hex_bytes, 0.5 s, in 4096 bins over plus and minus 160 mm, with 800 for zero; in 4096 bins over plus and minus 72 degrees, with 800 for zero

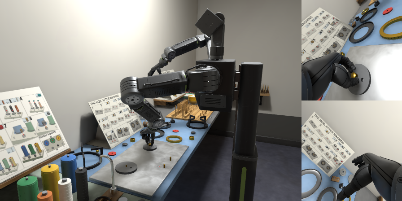R 33 187 1558, 0 100 0, -93 0 36, 81, tips 13 -10 103, 18 89 104, 3 89 105, -11 90 102, -24 88 86. L -4 515 1217, 0 100 1, 48 0 -88, 21, tips 13 -22 104, 20 -56 105, 6 -56 105, -8 -34 55, -18 -33 50. Base. Camera 555, 0 21 98, 100 0 0

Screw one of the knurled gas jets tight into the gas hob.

8018008008008008000008008008008008008008008008008008008008008008007F38088018067FD6C0C787FB7DA802800827800800827800800800800800800800800800800
